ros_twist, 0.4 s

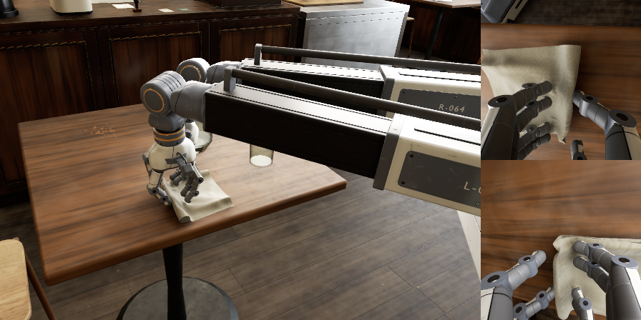R 773 -40 776, 22 21 -95, -68 -67 -31, 36, tips 0 -29 145, 12 24 147, -12 24 147. L 720 16 770, -1 -10 -99, 72 69 -8, 24, tips 0 22 146, 12 -19 146, -12 -19 147. Camera 420 653 1269, 22 -84 -50, -96 -27 4

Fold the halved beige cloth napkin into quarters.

right_twist: {linear: {x: 0.023, y: 0.024, z: 0.023}, angular: {x: 0.13, y: -0.12, z: 0.00}}
right_gripper: {position: 0.045}
right_thumb: {thumb_x: 0.000, thumb_y: 0.000, thumb_z: 0.000}
right_index: {index_x: 0.000, index_y: 0.000, index_z: 0.000}
right_middle: {middle_x: 0.000, middle_y: 0.000, middle_z: 0.000}
left_twist: {linear: {x: 0.025, y: 0.024, z: 0.022}, angular: {x: 0.09, y: -0.10, z: 0.01}}
left_gripper: {position: 0.028}
left_thumb: {thumb_x: 0.000, thumb_y: 0.000, thumb_z: 0.000}
left_index: {index_x: 0.000, index_y: 0.000, index_z: 0.000}
left_middle: {middle_x: 0.000, middle_y: 0.000, middle_z: 0.000}
